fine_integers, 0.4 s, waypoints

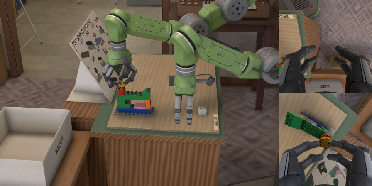R 670 -175 127, 0 0 -100, 98 18 0, 25, tips 18 -21 131, 18 20 130, -18 11 128, -18 -13 128. L 537 179 170, 0 0 -100, 39 92 0, 51, tips 19 33 146, 18 -33 147, -18 -32 147, -18 33 147. Base. Camera 968 1285 891, -22 -85 -48, -97 26 -2
66972,-17539,12665,20103,24085,4,2508,1807,-2079,13097,1842,2029,13045,-1842,1136,12778,-1842,-1278,12758,53734,17908,16953,-6184,-30800,20,5058,1867,3326,14646,1842,-3332,14663,-1842,-3239,14679,-1842,3252,14678,0,0,0

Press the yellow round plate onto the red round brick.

67032,-17555,12361,20366,23869,-7,1048,1824,-1427,12708,1842,1229,12744,-1842,1085,12709,-1842,-1265,12770,53747,17890,16948,-6184,-30800,3,5028,1867,3379,14636,1842,-3387,14666,-1842,-3242,14665,-1842,3256,14664,3,5,1
